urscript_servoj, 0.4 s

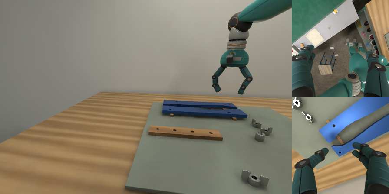R joints 28 112 -46 76 119 -69 -29, 315 -683 945, 0 -1 -100, 99 11 0, 61, tips 0 -40 146, 12 38 147, -12 39 147. L joints 170 87 -118 93 -48 116 -52, 327 330 1317, 0 0 -100, 0 -100 0, 126, tips 0 75 145, 12 -74 147, -12 -74 147. Torso joints 470. Base. Head -46 16. Camera 173 -67 1068, 67 -69 -28, -72 -70 0
servoj([0.4911, 1.9543, -0.7989, 1.3270, 2.0810, -1.2068, -0.5076]) # right
rq_move(131) # right
set_thumb([0.000, -0.040, 0.146]) # right
set_index([0.012, 0.038, 0.147]) # right
set_middle([-0.012, 0.039, 0.147]) # right
servoj([2.9620, 1.5160, -2.0631, 1.6277, -0.8335, 2.0188, -0.9091]) # left
rq_move(0) # left
set_thumb([0.000, 0.075, 0.145]) # left
set_index([0.012, -0.074, 0.147]) # left
set_middle([-0.012, -0.074, 0.147]) # left
set_torso([0.470])
set_base([0.000, 0.000, 0.0000])
set_head([-0.7993, 0.2804])

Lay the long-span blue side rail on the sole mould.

servoj([0.7503, 1.6673, -0.6812, 1.1821, 1.7349, -1.4614, 0.4143]) # right
rq_move(129) # right
set_index([0.012, 0.039, 0.147]) # right
servoj([2.9624, 1.5172, -2.0631, 1.6280, -0.8335, 2.0191, -0.9093]) # left
set_base([0.000, 0.000, -0.0002])
